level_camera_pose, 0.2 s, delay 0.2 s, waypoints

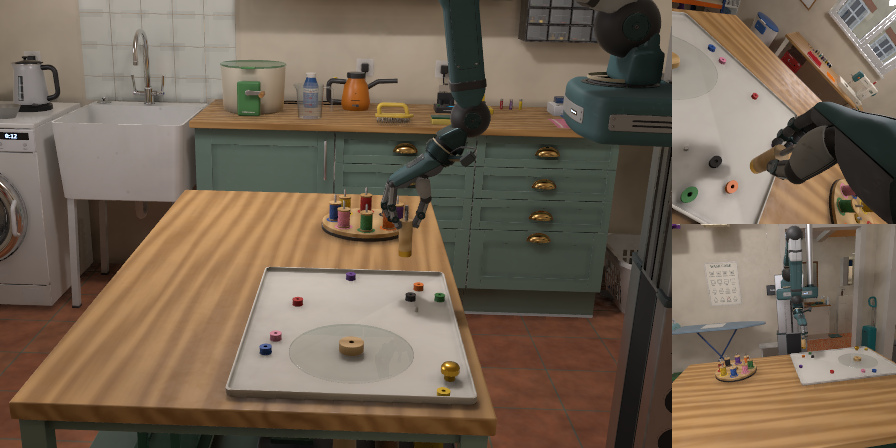R 148 460 1465, 0 100 -1, -100 0 6, 19, tips 15 29 124, 25 62 126, 6 63 125. Base. Camera 1469, 1 31 95, 100 -2 0
R537615616500600499400500506019t500500500i500500500m500500500 B500500500

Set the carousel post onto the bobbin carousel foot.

R533612643500600500405500531005t502517495i498490496m500492497
